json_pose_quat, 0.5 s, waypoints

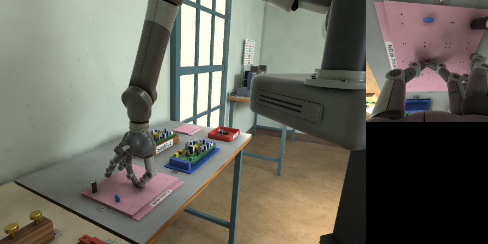R 397 401 25, 4 5 -100, 72 69 6, 4, tips 0 -15 176, 30 107 170, 0 12 178, -30 107 170. Base. Camera -321 455 419, 93 -26 -26, -27 -96 1
{"arm": {"position": [0.397, 0.401, 0.025], "rotation": [0.010, 0.391, 0.920, 0.029], "gripper": 0.004, "thumb": [0.000, -0.015, 0.176], "index": [0.030, 0.107, 0.170], "middle": [0.000, 0.012, 0.178], "ring": [-0.030, 0.107, 0.170]}, "base": [0.000, 0.000, 0.000]}

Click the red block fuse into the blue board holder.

{"arm": {"position": [0.397, 0.402, 0.034], "gripper": 0.000, "thumb": [0.000, -0.009, 0.174], "index": [0.030, 0.108, 0.170], "middle": [0.000, 0.005, 0.175]}}
